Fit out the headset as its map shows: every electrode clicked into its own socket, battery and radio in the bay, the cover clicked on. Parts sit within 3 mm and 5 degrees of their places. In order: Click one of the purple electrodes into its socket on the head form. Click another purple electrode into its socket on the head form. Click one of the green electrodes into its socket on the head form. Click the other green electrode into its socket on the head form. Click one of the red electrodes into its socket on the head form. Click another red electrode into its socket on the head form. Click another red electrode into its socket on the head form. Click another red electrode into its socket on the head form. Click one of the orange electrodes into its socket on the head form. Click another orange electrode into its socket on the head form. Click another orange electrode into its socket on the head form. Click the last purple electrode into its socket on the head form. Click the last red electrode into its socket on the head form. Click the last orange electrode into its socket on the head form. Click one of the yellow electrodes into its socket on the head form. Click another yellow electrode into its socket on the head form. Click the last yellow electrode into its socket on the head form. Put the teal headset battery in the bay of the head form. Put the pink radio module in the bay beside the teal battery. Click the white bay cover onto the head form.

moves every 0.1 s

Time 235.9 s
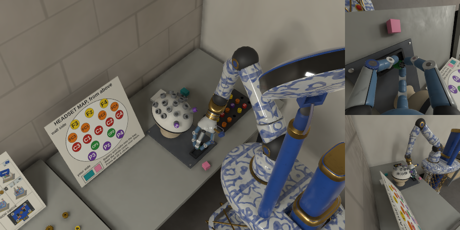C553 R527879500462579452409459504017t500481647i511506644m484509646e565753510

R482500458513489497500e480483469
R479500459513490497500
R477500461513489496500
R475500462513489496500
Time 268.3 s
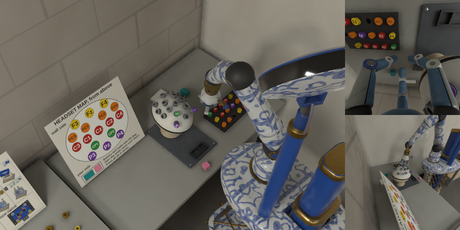C553 R542860543498599515403502474027t500479646i519511646m481510646e556737476

R511542531490500498500
R510538527490500498500
R509532522492499499500e491531538
R507524514495499500500
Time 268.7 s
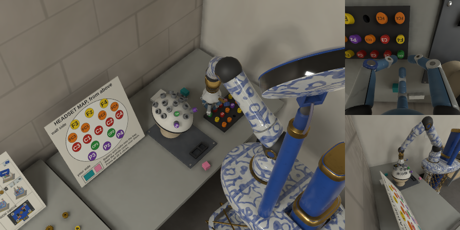C553 R545876553500600501404500474027t500479646i519511646m481510646e549752496

R504516507498500500500
R501508502
hold
R501500500500500500500
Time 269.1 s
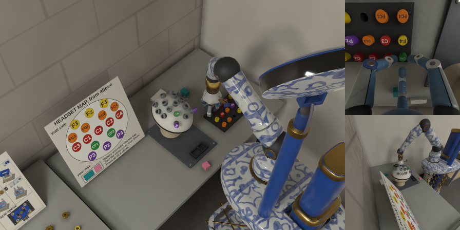C553 R546879554500600500403500474027t500479646i519511646m481510646e549755500

hold
hold
hold
R500506500
R501512500500500499500
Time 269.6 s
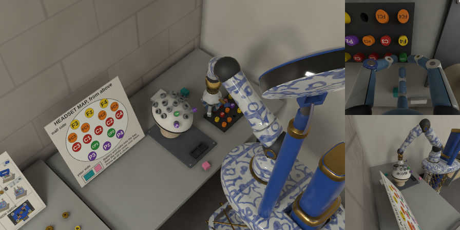C553 R546880554500600500403500474027t500479646i519511646m481510646e549756501

R501514500
R500513499
R499508500
hold
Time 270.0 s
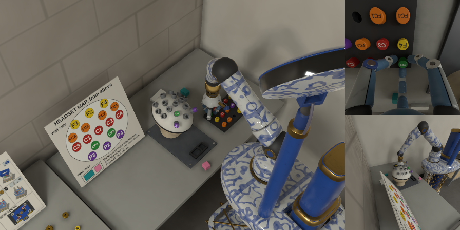C553 R546886554501600500404501474027t500479646i519511646m481510646e548759503

hold
hold
Rt500505500i496498500m504498500
R501500500500501500500
R501500500500502500500t500505500i496498500m504498500
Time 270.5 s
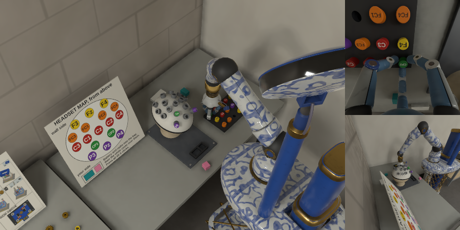C553 R546886554501600500403500474021t500482646i516510646m484509647e548759503

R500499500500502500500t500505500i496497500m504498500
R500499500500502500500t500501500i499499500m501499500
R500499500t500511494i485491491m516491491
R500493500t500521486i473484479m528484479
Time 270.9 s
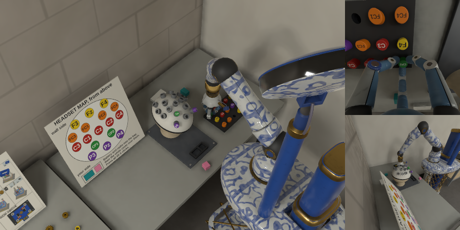C553 R546885554501600500403500477016t500485646i515508647m486508647e547759503

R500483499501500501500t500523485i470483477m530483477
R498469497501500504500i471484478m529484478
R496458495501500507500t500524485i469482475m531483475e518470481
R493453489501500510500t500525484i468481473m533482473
